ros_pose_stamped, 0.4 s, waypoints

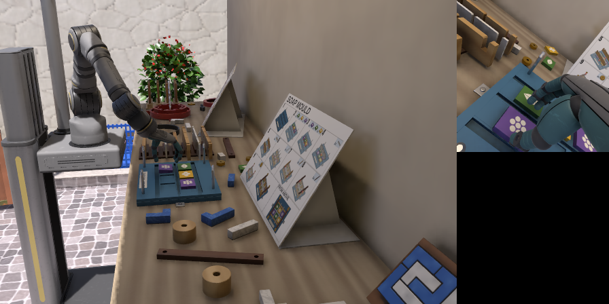R 337 -310 62, -1 23 -97, 100 3 -1, 47, tips 13 9 105, 18 68 106, 3 70 106. Base. Camera 329 -1545 490, 16 94 -32, 99 -16 0
pose: {position: {x: 0.3368, y: -0.3103, z: 0.0622}, orientation: {x: -0.694, y: -0.711, z: -0.078, w: 0.083}}
gripper: {position: 0.0471}
thumb: {thumb_x: 0.0127, thumb_y: 0.0094, thumb_z: 0.1047}
index: {index_x: 0.0178, index_y: 0.0678, index_z: 0.1058}
middle: {middle_x: 0.0026, middle_y: 0.0703, middle_z: 0.1058}
base: {forward: 0.0000, left: 0.0000, turn_left: 0.000}

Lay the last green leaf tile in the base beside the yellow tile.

pose: {position: {x: 0.3951, y: -0.2825, z: 0.1199}, orientation: {x: -0.699, y: -0.710, z: -0.059, w: 0.064}}
gripper: {position: 0.0459}
thumb: {thumb_x: 0.0127, thumb_y: 0.0098, thumb_z: 0.1047}
index: {index_x: 0.0178, index_y: 0.0684, index_z: 0.1058}
middle: {middle_x: 0.0038, middle_y: 0.0683, middle_z: 0.1057}
base: {forward: 0.0000, left: 0.0001, turn_left: 0.000}
